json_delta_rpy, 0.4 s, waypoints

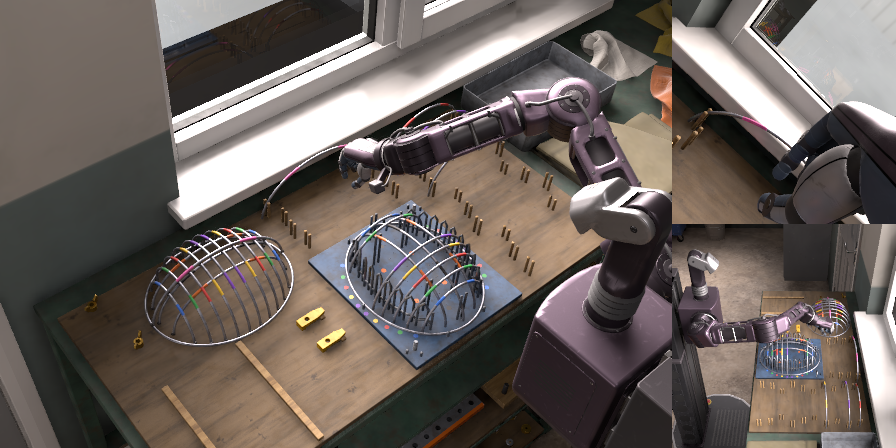R 611 -17 158, 24 3 -97, 97 10 24, 6, tips 12 26 104, 13 53 105, 6 37 62, -8 34 55, -18 33 50. Base. Camera -252 757 1269, 52 -45 -73, -63 -78 3

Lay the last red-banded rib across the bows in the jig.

{"arm": {"position": {"x": 47.8, "y": -140.6, "z": 0.6}, "rotation": {"roll": -0.2, "pitch": 1.6, "yaw": -5.8}, "thumb": {"thumb_x": -0.1, "thumb_y": 0.2, "thumb_z": 0.0}, "index": {"index_x": -0.5, "index_y": 0.3, "index_z": -0.3}, "middle": {"middle_x": 0.0, "middle_y": 0.0, "middle_z": 0.1}, "ring": {"ring_x": -0.1, "ring_y": 0.2, "ring_z": -0.6}, "little": {"little_x": -0.3, "little_y": 0.6, "little_z": -0.6}}}
